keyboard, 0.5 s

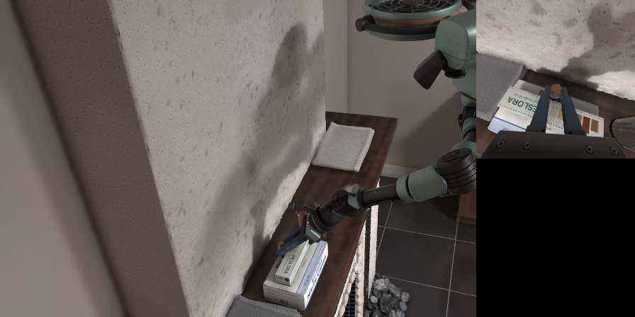R 7 991 1037, -71 69 13, 18 0 98, 19. Camera 1096, -6 54 84, 99 12 0

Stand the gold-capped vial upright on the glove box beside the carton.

> z15
